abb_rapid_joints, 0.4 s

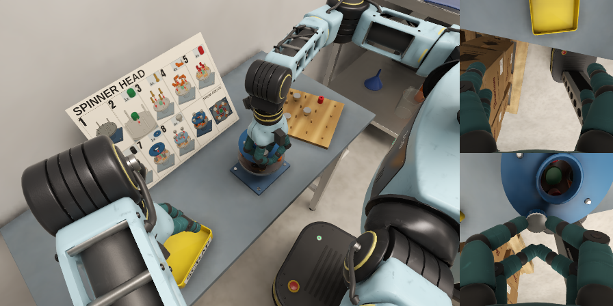R joints 92 10 -86 101 97 -92 -153, 352 57 163, -8 3 -100, -42 -91 0, 17, tips 19 -16 129, 19 17 130, -19 5 125, -19 -4 125. L joints 14 113 8 113 -60 102 -66, 351 389 316, 0 0 -100, 0 -100 0, 112, tips 19 66 131, 19 -66 131, -19 -66 131, -19 66 131. Torso joints 660. Base. Camera 184 406 739, 36 -44 -82, -82 -57 -5
T_ROB_R: MoveAbsJ [91.9,10.0,-85.5,101.2,97.1,-92.2,-153.5], vmax, fine, tool0;
T_ROB_R: g_MoveTo 16.5;
T_ROB_R: Set_thumb [18.7,-15.9,129.3];
T_ROB_R: Set_index [18.6,16.8,130.0];
T_ROB_R: Set_middle [-18.6,4.5,125.5];
T_ROB_R: Set_ring [-18.6,-4.3,125.3];
T_ROB_L: MoveAbsJ [14.5,112.6,8.4,112.5,-60.1,101.9,-65.5], vmax, fine, tool0;
T_ROB_L: g_MoveTo 111.7;
T_ROB_L: Set_thumb [18.6,66.1,131.1];
T_ROB_L: Set_index [18.6,-66.1,131.0];
T_ROB_L: Set_middle [-18.6,-66.1,131.0];
T_ROB_L: Set_ring [-18.6,66.1,131.0];
Set_torso [660.2];
Set_base [0.0,0.0,0.0];

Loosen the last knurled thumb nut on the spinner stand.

T_ROB_R: MoveAbsJ [92.7,11.3,-86.0,102.0,95.5,-89.5,-115.5], vmax, fine, tool0;
T_ROB_R: g_MoveTo 23.4;
T_ROB_R: Set_thumb [18.7,-19.3,129.4];
T_ROB_R: Set_index [18.6,20.1,130.1];
T_ROB_R: Set_middle [-18.6,7.9,125.8];
T_ROB_R: Set_ring [-18.6,-7.6,125.6];
T_ROB_L: MoveAbsJ [14.4,112.5,8.3,112.7,-60.2,101.8,-65.4], vmax, fine, tool0;
Set_torso [661.6];
